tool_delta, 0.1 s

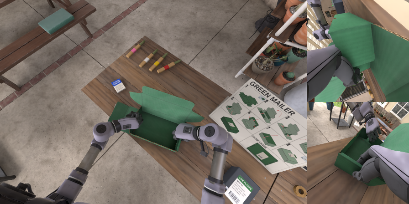R 138 766 92, -1 100 -8, -94 2 33, 5, tips 15 35 124, 21 55 124, 5 55 123, -12 43 54, -28 40 51. L -85 765 229, 32 43 84, -93 1 36, 0, tips 13 -36 109, 21 -49 108, 5 -45 63, -12 -43 56, -28 -40 51. Base. Camera 811, 0 93 36, 100 0 0

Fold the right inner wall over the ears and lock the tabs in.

R501493514499505501501t500499500i500500499m500501500r500500501l500500500 L503498499500495501500t507476483i499517487m500500500r500501501l500500500 B500500500
